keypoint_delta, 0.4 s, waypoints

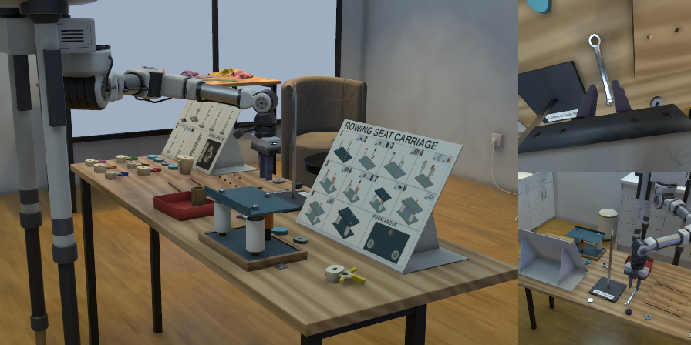R 21 478 2035, 2 100 1, -44 0 90, 28. Base. Camera 539, 0 23 97, 100 0 0

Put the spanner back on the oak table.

R480406489508501483492501515 B500500500
